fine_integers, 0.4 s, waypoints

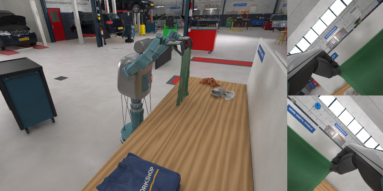R 534 -137 1332, 53 0 -85, 85 0 53, 0, tips 13 38 125, 22 49 125, 4 49 126. L 536 131 1331, 53 0 -85, -85 1 -53, 0, tips 15 -40 125, 22 -52 126, 5 -48 124. Base. Camera 863 -1435 1623, -42 79 -45, 89 46 -3
53406,-13651,133235,19112,19024,5446,0,1298,3753,12516,2162,4850,12510,359,4892,12593,53641,13133,133136,-19011,19120,-5419,0,1498,-3962,12501,2168,-5209,12621,460,-4760,12373,0,0,0

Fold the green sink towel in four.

53469,-13695,133110,19228,19120,5354,0,2008,7969,10231,1712,2296,11109,552,3469,11751,53634,13171,132996,-19013,19114,-5412,97,2076,-7934,10317,1795,-2329,11116,507,-3857,11772,-1268,-12758,-2
